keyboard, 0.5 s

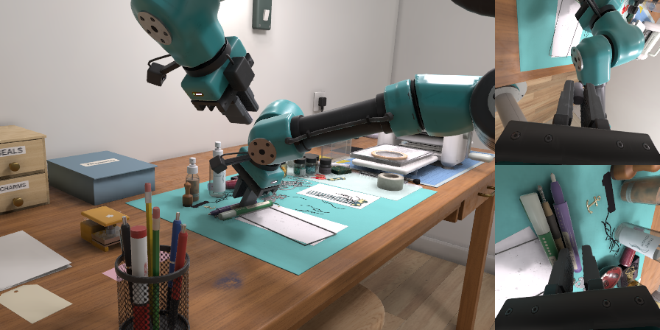R 4 292 893, -32 87 37, -58 -49 65, 16. L -6 82 667, 45 72 53, 40 -69 60, 14. Camera 322, 1 24 97, 100 -3 0

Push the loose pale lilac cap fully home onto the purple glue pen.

R> d2 r4 s3 L> x5
